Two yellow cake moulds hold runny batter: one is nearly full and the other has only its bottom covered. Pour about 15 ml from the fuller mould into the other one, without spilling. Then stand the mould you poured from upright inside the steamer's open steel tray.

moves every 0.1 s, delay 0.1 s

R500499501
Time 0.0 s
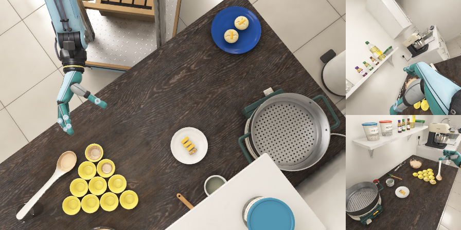C583 R430759282563516424424491436096t515488623i521606624m504606625r487607622l472604602e411687404

hold
Ri501500500r500489501l500498501
Ri502500500m501500500r500458494l502476507
Rm502500500r502437467l506446496
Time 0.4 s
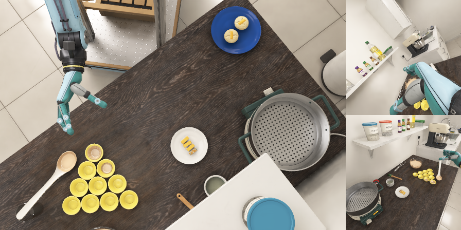C583 R430759282563516424424491436096t515488623i521606624m504606625r487604622l472604603e411687404

Rm502500500r503449447l507439468
Ri501500500r502476456l505461455
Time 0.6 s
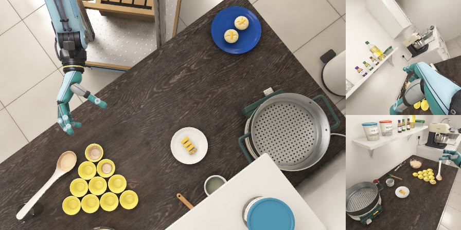C583 R430759282563516424424491436096t515488623i523605624m505606625r488563614l474577609e411687404

Rr501496479l501489465
Rl500501483
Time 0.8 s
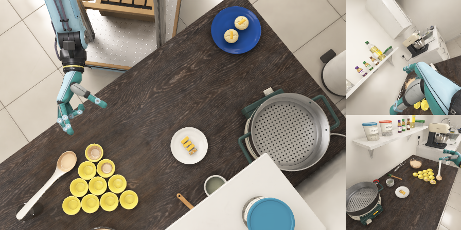C583 R430759282563516424424491436096t515488623i523605624m506606625r490540574l479538577e411687404

Rr500500498
R499500500501501501500r500501496l501500497
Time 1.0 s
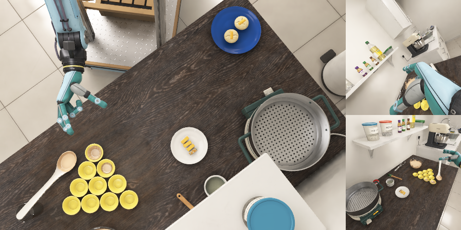C583 R430759282563516424424491436096t515488623i524605624m506606625r490539570l478539563e411687404

R498502499504503501500i500499500
R495505497508506503500t500501500m500498500r500500498
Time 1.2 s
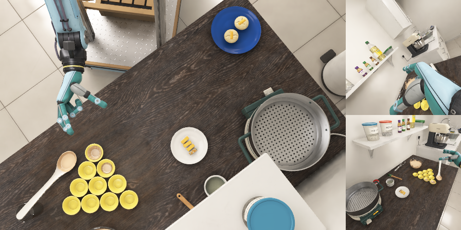C583 R430759282562516424424491436096t515488623i524605624m506606625r490540569l479539560e411687404

R492509494512509504500i500498501m500499500r500500499
R490516492516511505500
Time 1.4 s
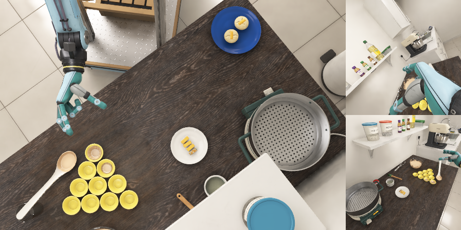C583 R429760281560519423422492438096t515488623i524604624m506606625r490540567l479539560e411687404

R489524490518512505500t500504501i500498501
R489533488519513506500t500506501i500495500m500496500
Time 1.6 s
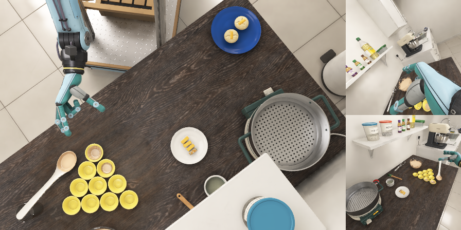C583 R428762280555527421419495442096t515489623i524604625m506605625r490540566l479539560e411687405

R490542487520513506500t500505501i500496500m500495500
R491550486520514506500t500504501i500496500m500495500
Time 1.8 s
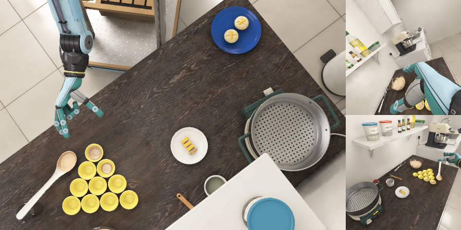C583 R425767278549536421415498447096t515492624i524601626m506604625r490540566l479539560e412688403

R492557486520514506500t500501500i501500500m501500500
R494562486519513506500t500506501i500498501m500498500r500500499l500500499
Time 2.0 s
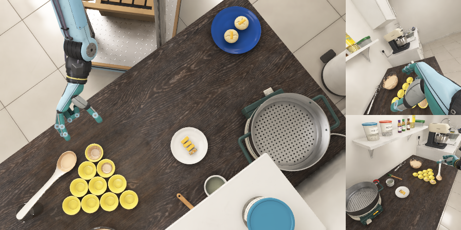C583 R423775275541547422411501454090t515495624i524599625m506601625r490540566l479539560e417689399

R494566487518512506500t500501500i500499500r500500499e550527455
R496568487517512506500t500503500e552532454
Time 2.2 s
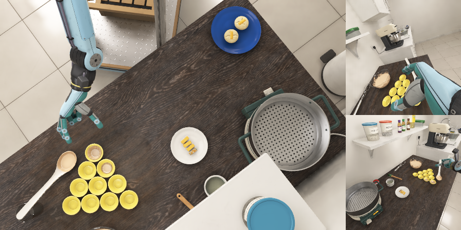C583 R422785273534556425408502461088t515496625i524598626m507601625r490540566l479539560e423692392

R497568488516511506500t500508501i500496500m500496500r500501498l500500499e552537454
R498568489515511505500t500500499i500501500m500499500r500500501l500500501
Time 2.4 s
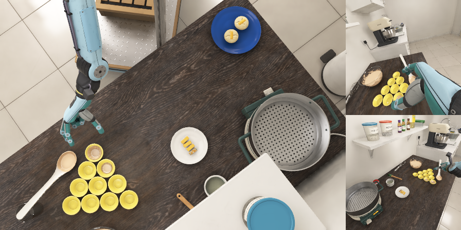C583 R421797271527564429406503467085t515498625i524597626m506599625r490540566l479539559e432697385

R499569490514510505500t500496500i500501500m500499500r500500501l500500501
R500567491513510504500t500494499
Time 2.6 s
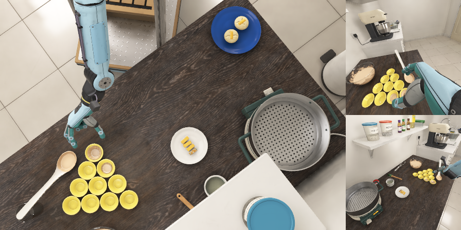C583 R421808269521571433404502473079t515502625i524595626m506597625r490540565l479539559e440703378

R501564492512509504500
R501554493511507503500
